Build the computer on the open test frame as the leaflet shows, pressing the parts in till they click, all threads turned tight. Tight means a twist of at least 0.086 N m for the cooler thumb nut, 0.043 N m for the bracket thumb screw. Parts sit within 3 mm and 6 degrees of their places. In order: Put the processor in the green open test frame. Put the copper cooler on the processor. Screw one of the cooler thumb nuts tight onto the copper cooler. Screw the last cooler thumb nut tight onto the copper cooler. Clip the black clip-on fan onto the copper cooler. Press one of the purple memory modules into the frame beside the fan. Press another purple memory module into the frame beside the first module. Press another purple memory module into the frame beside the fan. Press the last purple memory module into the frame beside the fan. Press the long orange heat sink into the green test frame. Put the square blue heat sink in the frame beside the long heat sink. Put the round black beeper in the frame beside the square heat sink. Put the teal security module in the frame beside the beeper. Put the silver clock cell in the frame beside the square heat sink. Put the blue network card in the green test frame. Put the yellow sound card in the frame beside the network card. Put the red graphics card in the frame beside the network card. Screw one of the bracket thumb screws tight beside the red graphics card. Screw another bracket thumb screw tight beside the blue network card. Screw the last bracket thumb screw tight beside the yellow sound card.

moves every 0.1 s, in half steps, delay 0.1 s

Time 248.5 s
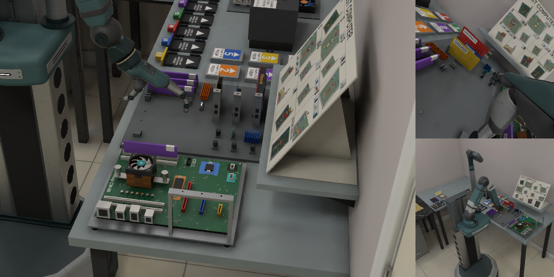C537 R470740609500600500598500480096t515467609i521627609m504627611e405608618

B434500499
B438500499
B444500499
B452500499
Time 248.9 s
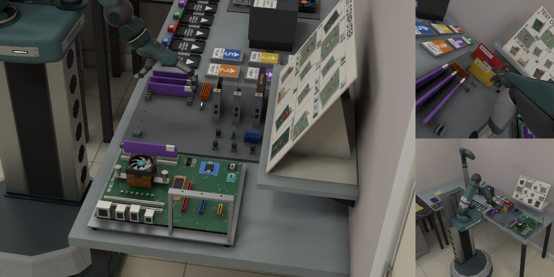C537 R474740632500600500598500480096t515467609i521627609m504627611e408608638

B462500500
B474500500
B486500500
hold
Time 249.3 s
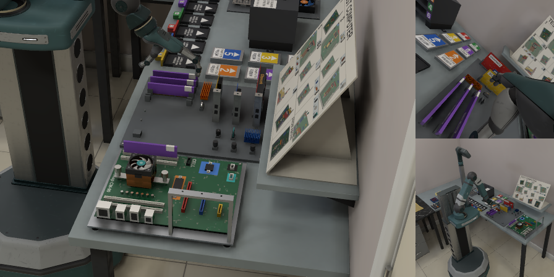C537 R476740646500600500598500480096t515467609i521627609m504627611e411608654

hold
hold
hold
hold
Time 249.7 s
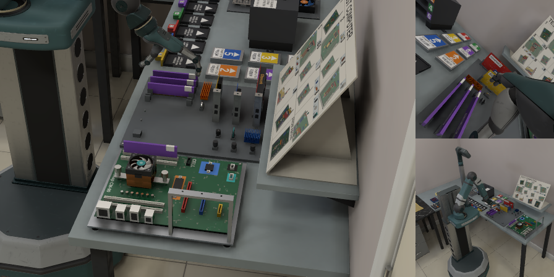C537 R476740646500600500598500480096t515467609i521627609m504627611e411608656

hold
R499520498
R499542496498498501500
R498554494
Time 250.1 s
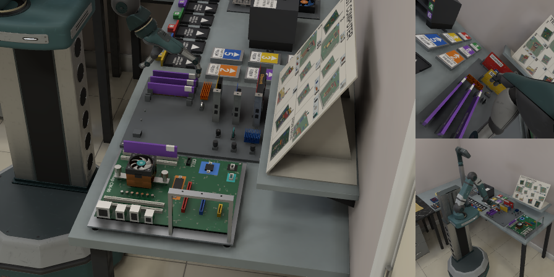C537 R476744646500600499598500480096t515467609i521627609m504627611e415610655

R496552495
R497542499
R500530500
R500516500
